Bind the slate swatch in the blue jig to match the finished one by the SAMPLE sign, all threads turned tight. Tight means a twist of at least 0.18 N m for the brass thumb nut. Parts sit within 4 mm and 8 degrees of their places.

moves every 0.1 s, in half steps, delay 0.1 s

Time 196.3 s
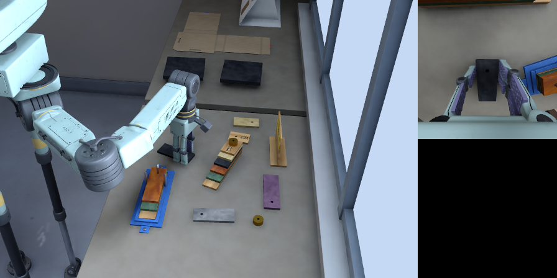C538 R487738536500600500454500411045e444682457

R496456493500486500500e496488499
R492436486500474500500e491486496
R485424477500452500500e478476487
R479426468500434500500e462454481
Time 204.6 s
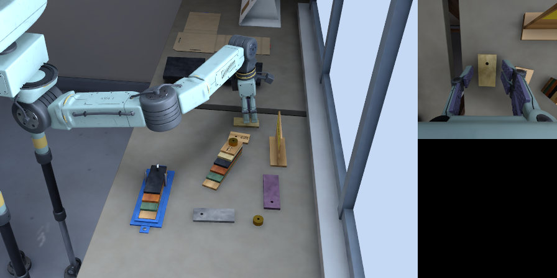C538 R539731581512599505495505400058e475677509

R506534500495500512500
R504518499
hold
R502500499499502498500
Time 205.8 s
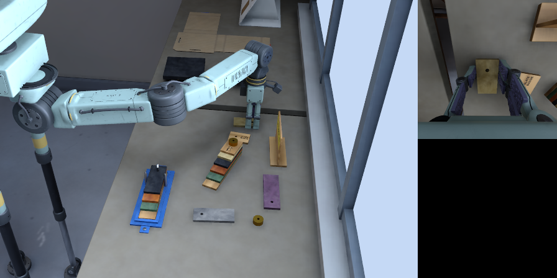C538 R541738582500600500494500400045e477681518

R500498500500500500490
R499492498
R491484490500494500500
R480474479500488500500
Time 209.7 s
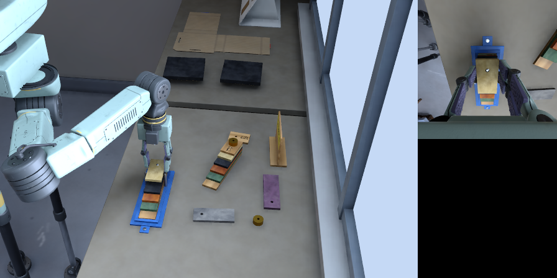C538 R469725510500600500600500491045e411676441

R500510500
R500510500
R500512500
R500510500
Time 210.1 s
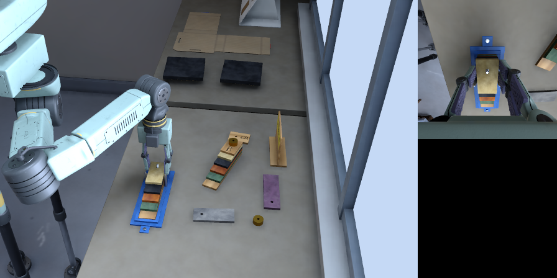C538 R469727509500600500600500491045e411678441

hold
hold
R500502500500500500513
hold
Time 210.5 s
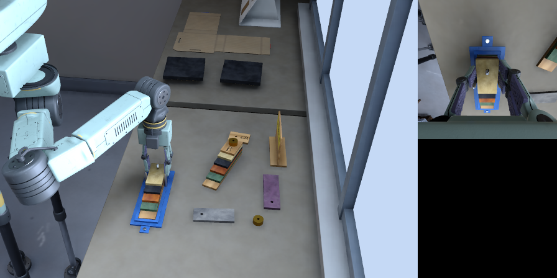C538 R469728510500600500600500491045e411678441

hold
hold
hold
hold
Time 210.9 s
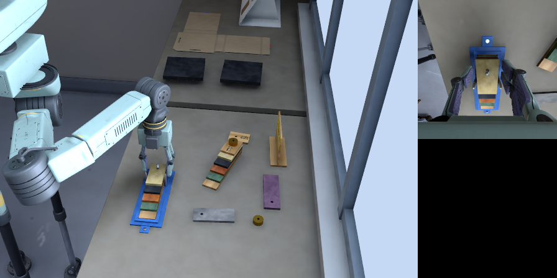C538 R469729510500600500600500491058e411678441

R500496500
R500488500
R504476505499496498500
R515456517498488494500
R530438535497474488500
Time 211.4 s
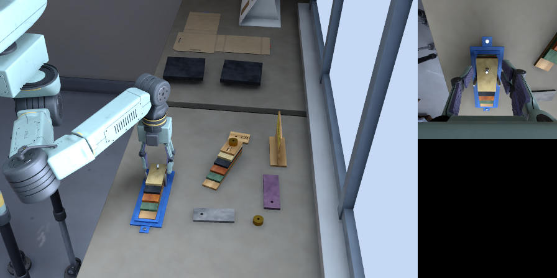C538 R470725510501600500600499493058e411677441

R551434559492456479500
R569442577488442472500
R581460592483430467500
R587480597478428467500
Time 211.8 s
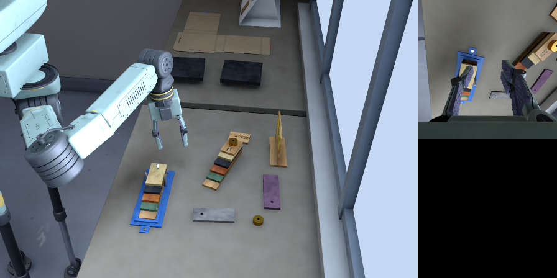C538 R481713523517598497595484526058e423670447

R588500600474426466500
R590516602468428465500
R589536600464430466500
R587550599460432467500
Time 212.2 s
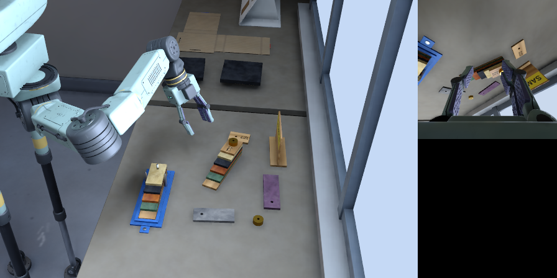C538 R497713540539592493570476568058e442665460

R581558590461440471500
R569558577464450475500
R548546553472464483500
R529528529484478488500
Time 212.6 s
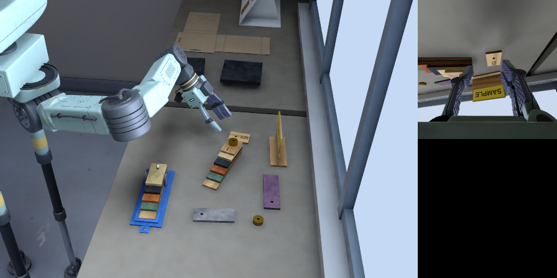C538 R515724560561579489528491596058e457663478

R514514513492490494500
hold
hold
hold
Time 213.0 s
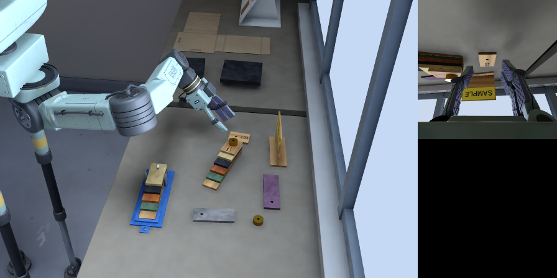C538 R517727563564576489521496598058e461663483

R504500499502500508500
R510500499503500520500
R522500496507500540500e508522500
R529500494509500556500e517532508
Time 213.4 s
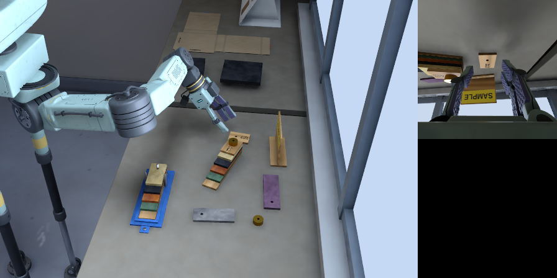C538 R518727563557581490522496597058e461664482

R535512492511502570500
R536528494511500572500
R529544498509500558500
R520550499507500540500
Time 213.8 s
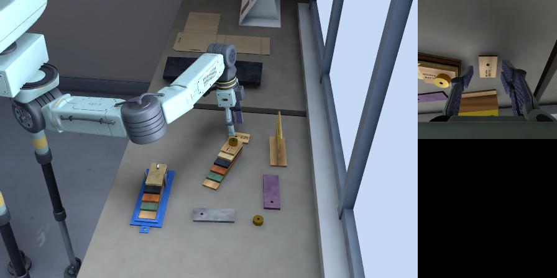C538 R525729562519598496523499597058e466672487

R512542497503500520500
R506526498502500506500
hold
R500504500
